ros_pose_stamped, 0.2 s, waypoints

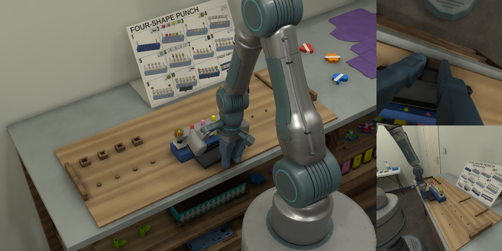R 366 -55 27, 3 4 -100, 10 99 4, 23. Base. Camera -482 761 1174, 60 -47 -65, -64 -77 -4
pose: {position: {x: 0.3664, y: -0.0555, z: 0.0267}, orientation: {x: 0.051, y: 0.998, z: 0.021, w: 0.013}}
gripper: {position: 0.0228}
base: {forward: 0.0000, left: 0.0000, turn_left: 0.000}

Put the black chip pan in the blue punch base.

pose: {position: {x: 0.3683, y: -0.0560, z: 0.0256}, orientation: {x: 0.051, y: 0.998, z: 0.021, w: 0.014}}
gripper: {position: 0.0000}
base: {forward: 0.0001, left: 0.0000, turn_left: 0.000}
